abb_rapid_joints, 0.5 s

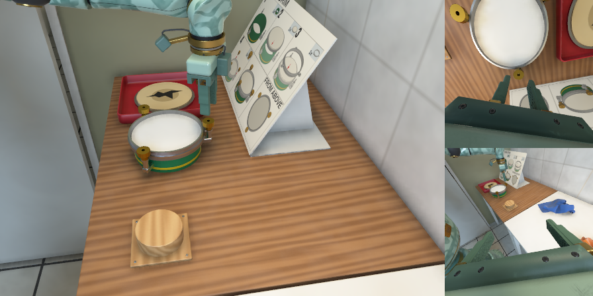R joints -3 49 7 136 -110 74 -63, 361 -187 276, 35 81 -47, 94 -34 11, 110. L joints 65 51 -61 53 -139 99 134, 529 503 117, 0 1 -100, 25 97 1, 36. Torso joints 388. Base. Camera 570 -143 504, -1 79 -62, 100 2 0
T_ROB_R: MoveAbsJ [-3.0,48.7,6.7,135.8,-109.9,74.4,-62.6], vmax, fine, tool0;
T_ROB_R: g_MoveTo 110.0;
T_ROB_L: MoveAbsJ [64.7,50.8,-61.4,53.2,-138.5,98.9,134.3], vmax, fine, tool0;
T_ROB_L: g_MoveTo 36.3;
Set_torso [388.2];
Set_base [0.0,0.0,0.0];

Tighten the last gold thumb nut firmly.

T_ROB_L: MoveAbsJ [62.9,49.4,-60.9,51.0,-138.0,96.0,134.0], vmax, fine, tool0;
